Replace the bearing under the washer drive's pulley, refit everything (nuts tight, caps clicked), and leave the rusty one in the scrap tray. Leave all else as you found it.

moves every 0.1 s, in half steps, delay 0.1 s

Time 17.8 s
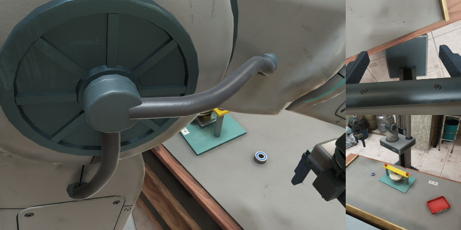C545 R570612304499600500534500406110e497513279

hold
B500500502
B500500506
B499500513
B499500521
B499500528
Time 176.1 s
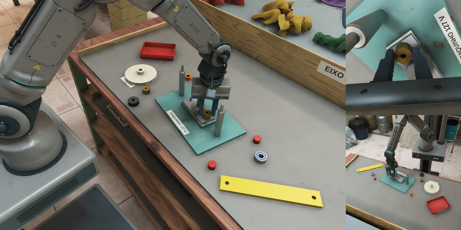C545 R533650404500600500401500486028e475533372

R498500501500400500500
R498500501500398500500
R498500501500398500500
R496500501500400500500e514512463
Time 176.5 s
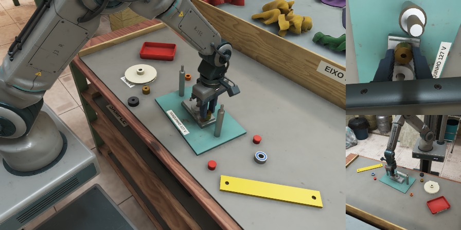C545 R533650404500600500430500429028e477535367

R496500501500406500500
R496500501500440500500
hold
hold
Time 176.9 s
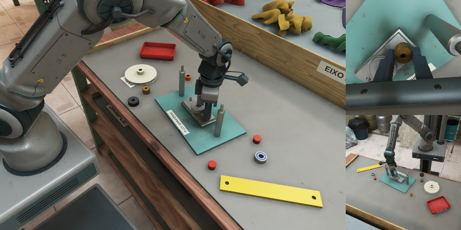C545 R533650404500600500485500401028e479537361

hold
R496500499500500500510
R496500499500500500509
hold
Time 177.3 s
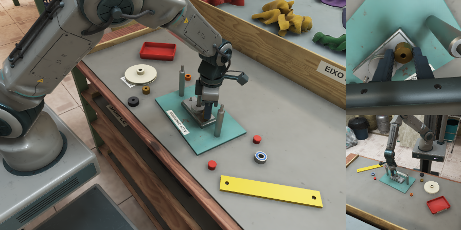C545 R533650404500600500487500401038e479537360

R500500500
R502502499500524500500
R500500500500564500500
R500500500500592500500e490488528
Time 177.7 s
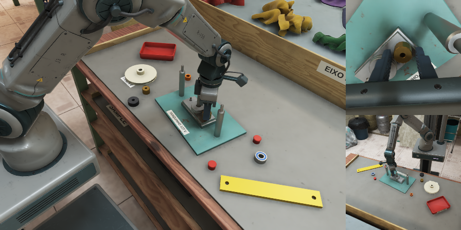C545 R533650404500600500466500406037e478536363

R500500500500600500500
R500500500500600500500
R501498502502600499500
R500498500502600499500e488494529
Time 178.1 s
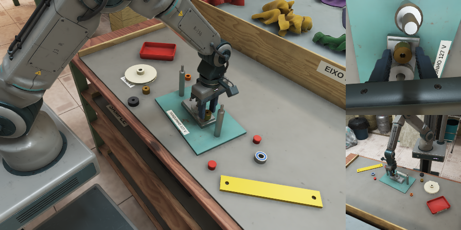C545 R533650404500600500416500446037e477534368

R499500498500600500500
R499502498500600500500
R501500502500600500500e492496529
R500498500500578500500
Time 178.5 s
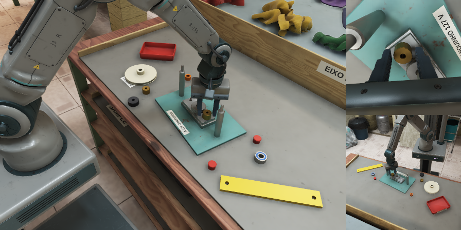C545 R533650404500600500404500526037e473533377

R500500500500538500500
R500500500500510500500
hold
R499500498500500500463
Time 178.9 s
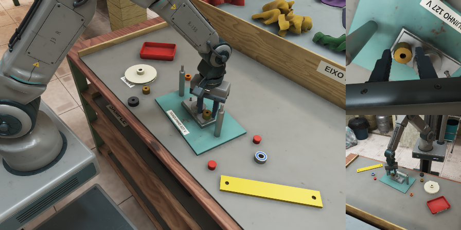C545 R533650404500600500410500543037e473533378

hold
hold
hold
R500500500500476500500
R500500500500438500500
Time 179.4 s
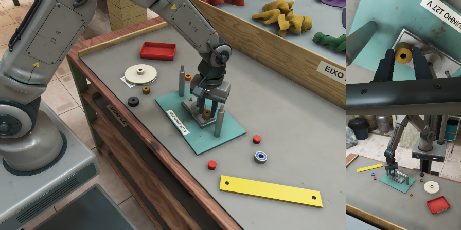C545 R533650404500600500410500543028e473533378

R498500501500410500500
R498500501500400500500e511506466
R498500501500398500500
R498500501500400500500
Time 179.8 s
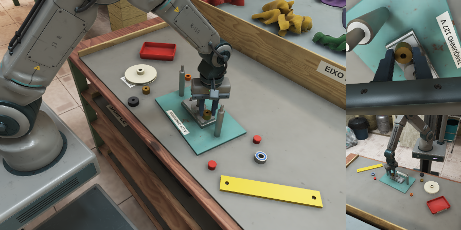C545 R533650404500600500401500486028e475533373

R498500501499400498500e513508465
R498500501499398498500
R498500501500398500500
R498500501500400500500
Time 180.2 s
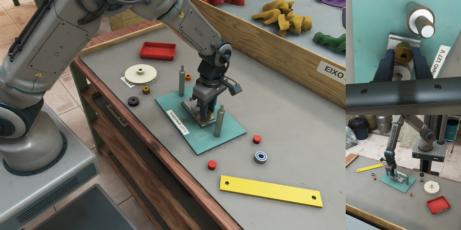C545 R533650404500600500437500422028e477535365

R498500501500422500510
R498500501500462500509
R500500500500490500500
R500500500
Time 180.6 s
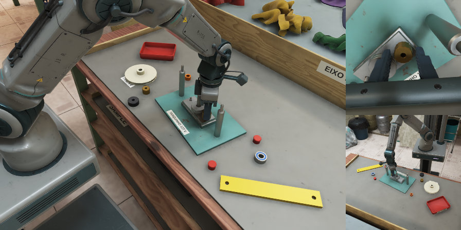C545 R533650404500600500487500401037e479537361

R500500500500524500500e500500500
R500500500500564500500
R500500500500590500500
R500500500500600500500
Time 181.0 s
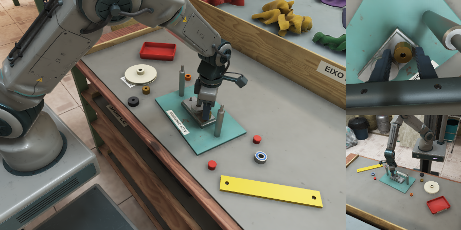C545 R533650404500600500466500406037e479536362

R500498500500600500500
R500500500500600500500e490492528
R500500500502600499500
R499500498502602499500
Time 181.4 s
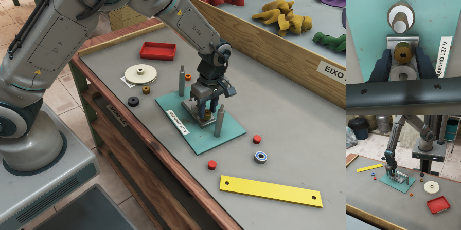C545 R533650404500600499411500453037e476534370

R500498500500602500500
R501500502500600500500
R500500500500578500500e494498521
R499500498500538500500
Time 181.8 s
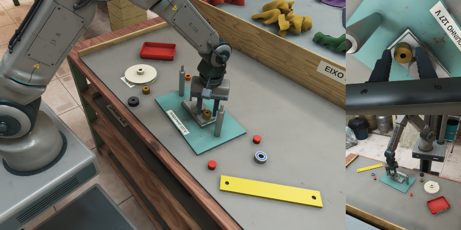C545 R533650404500600500406500534037e473533378

hold
hold
R501500502500498500463
hold
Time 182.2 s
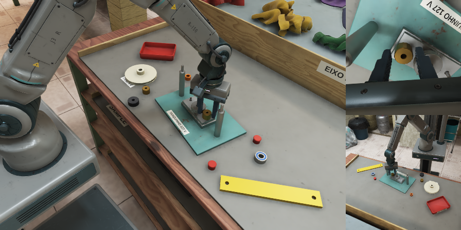C545 R533650404500600500410500543037e473533378

R500500500500500500500
hold
R498500501500478500500
R500500500500438500500
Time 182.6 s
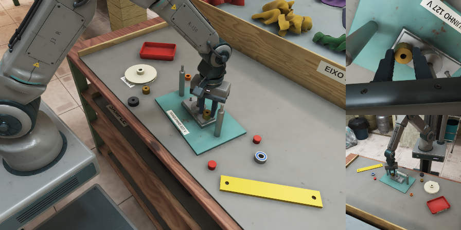C545 R533650404500600500409500541028e473533378

R500500500500410500500
R500500500500400500500
R500500500500400500500e512506463
R498500501500400500500
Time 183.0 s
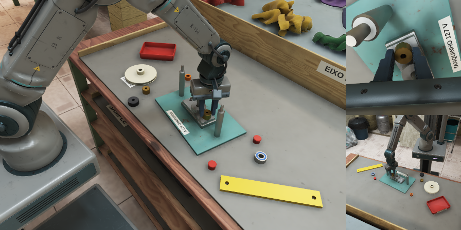C545 R533650404500600500403500477028e475533373

R498500501500400500500
R498500501498398501500e513510465
R498500501498398501500
R498500501500400500500
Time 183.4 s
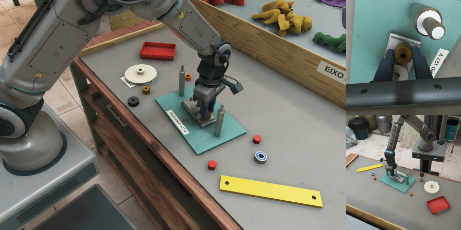C545 R533650404501600500453500412028e478536364

R498498501500422500500
R498494501501462502500
R498494501
hold
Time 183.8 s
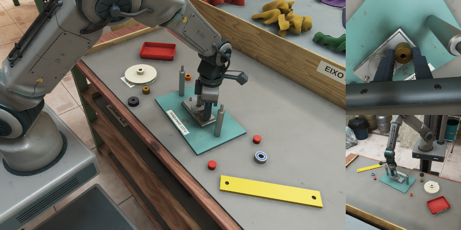C545 R533650404500600500487500401028e479537361

hold
R498480501500500500500
R498456501e483482491
R498426499e469472488
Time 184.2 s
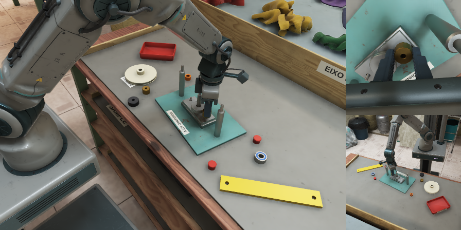C545 R533647404500600500487500401028e478536361

R501408498e460466491
R502398499e457466494
R501402498500498500500e461470495
R508416485500488500500e469478488
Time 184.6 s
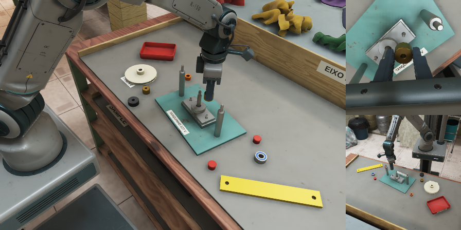C545 R533627404500600500487500401028e470529358

R514436469498476501500e482488480
R525470449498462501500
R534502432500448500500
R542522415500434500500
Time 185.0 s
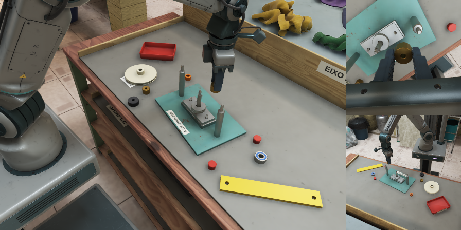C545 R536617396500600500509500400028e466526354

R546528403500426500500
R546528401499424498500e526538432
R545530405499428498500e524542432
R538538418499436498500
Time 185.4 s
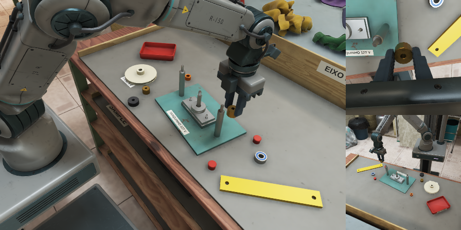C545 R546623376500600500558500419028e471533341

R531550437498448501500
R520566461498468501500
R509582481500484500500
R502596493499494498500e529540485
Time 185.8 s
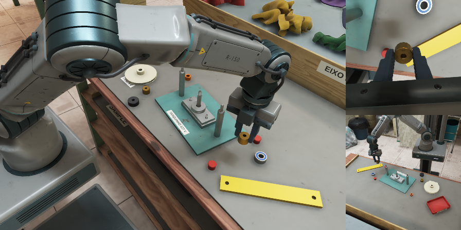C545 R552637364499600500582501442028e478544331

R499602498499498498500
R500590500
R500570500
R498546501
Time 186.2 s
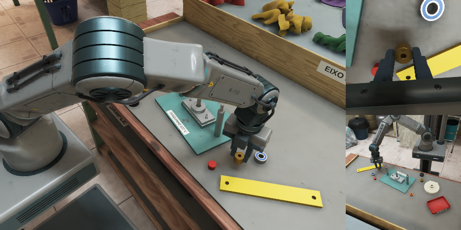C545 R552655363500600500582500443028e484551330

R498528501
R500512500
hold
hold
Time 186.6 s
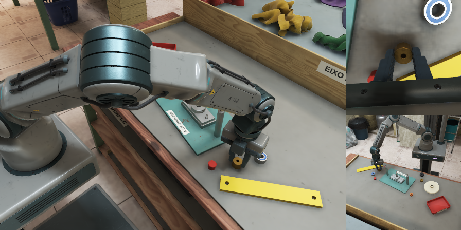C545 R552660363500600500582500443028e486554330

R500506500500500500510
R500506500500500500506
hold
hold
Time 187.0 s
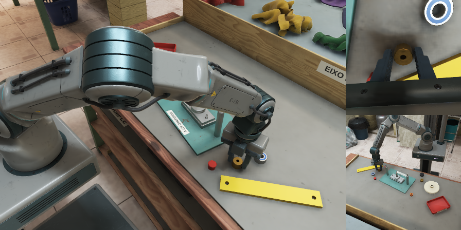C545 R552661363500600500582500443034e486554330

R500484500
R500464500
R500436500e478472496
R500410500e470462496
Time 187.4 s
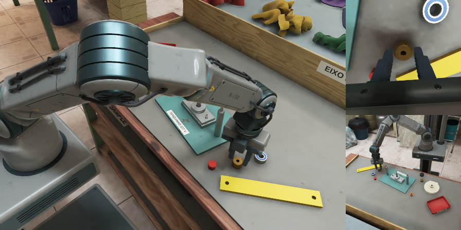C545 R552655363500600500582500443034e485552331

R500396500e465456502
R498396501e466458506
R495408510500494500500
R488422524500484500500
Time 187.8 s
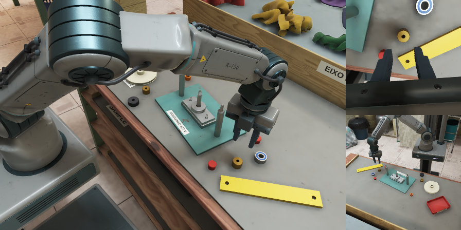C545 R552632364500600500583500444034e476542331

R478446546500472500532
R467472566501460502500
R460490583500450500500e499490517
R453498595500442500500e503494518
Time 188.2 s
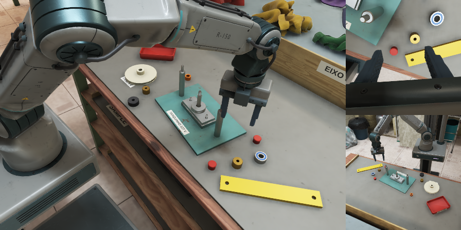C545 R547624375500600500594500465066e474538334

R449500603500438500500e507496523
R449500605500438500500e510500528
R451500602500440500500e515504529
R453500595500442500500
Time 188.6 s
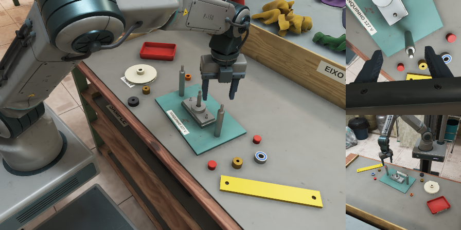C545 R536624396500600500600500510066e475537339

R458510583500448500500
R466528568500458500500
R477542549501470502500
R488546524501484502500
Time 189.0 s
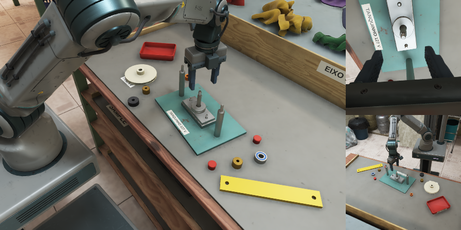C545 R527628413500600500590500544066e479539345

R496534507
R498516501
R500504500
hold
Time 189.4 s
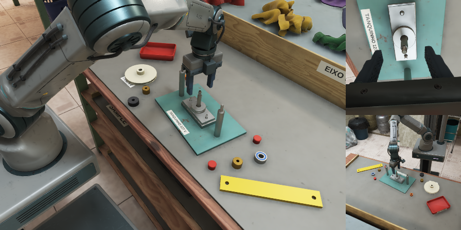C545 R527634415499600500588501548066e482542347

hold
R502522501
R502546501e519522501
R501568502e526532503
R500574500e526534505
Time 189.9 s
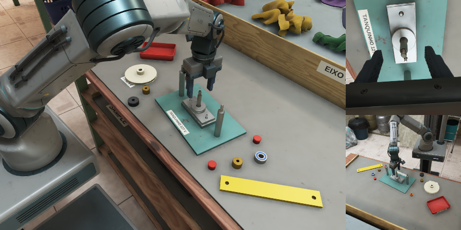C545 R527640415499600500588501548066e486546348

R500566500e523528506
R500552500e518522505
R498534501
R500520500
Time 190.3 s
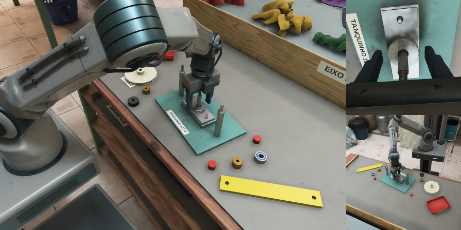C545 R527653415499600500588501548066e489550349

R500508500
hold
hold
R500500500499500498471
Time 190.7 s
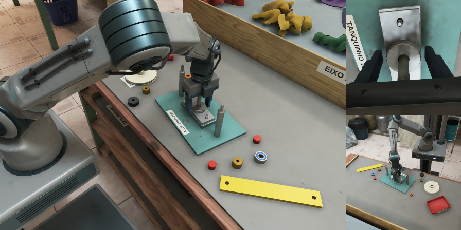C545 R527655415499600500588501548066e490552350

hold
hold
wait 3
R500490500
R500482500
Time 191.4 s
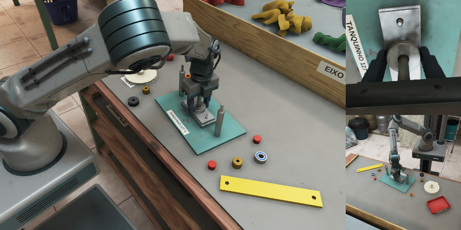C545 R527655415500600500588500548051e490551350

R500472500
R500464500
R500462500
R500448500
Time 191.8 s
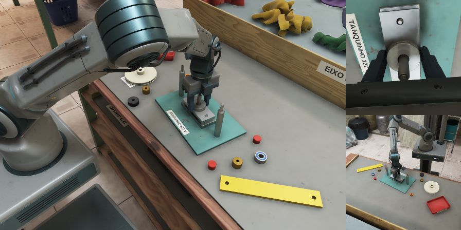C545 R527652415500600500588500548051e489550349

R500432500
R500424500e478476488
R500418500e475474486
R499406498
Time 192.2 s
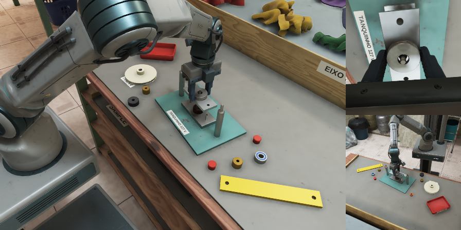C545 R527639416500600500588500548051e484544348

R498402499
R499408502
R503426516
R507448531
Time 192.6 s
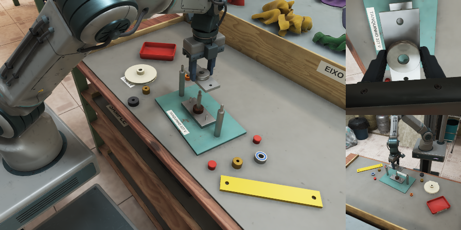C545 R527619415500600500588500548051e477537347

R510486547
R513522559
R517548572e546544551
R518558582
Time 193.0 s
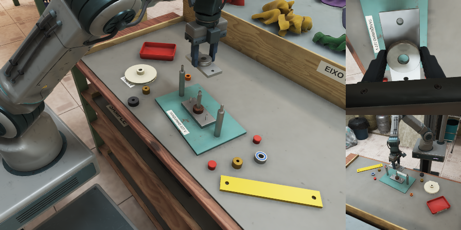C545 R529615425500600500588500547051e480538354

R517562587
R515562587
R517562587
R520562588502500499500
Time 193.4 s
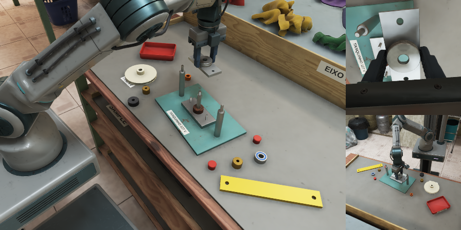C545 R533629445500600499588500548051e491552373

R518562589
R517562587e520572582
R517560585e514576581
R516558577
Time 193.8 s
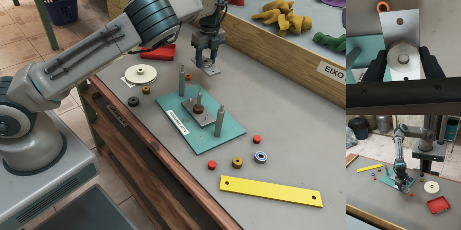C545 R536641462500600500588500548051e494564387

R514552561
R511548543
R506550521
R502550508
